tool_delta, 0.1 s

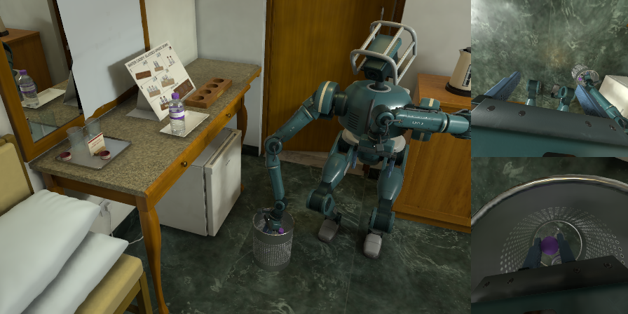R 150 1398 1490, -35 93 -8, -25 -1 97, 30. L 480 758 1145, 0 100 0, -88 0 47, 110. Base. Camera 1580, 0 53 85, 100 0 0

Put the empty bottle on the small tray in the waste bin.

R501500500500500500484 L500500500 B500500500
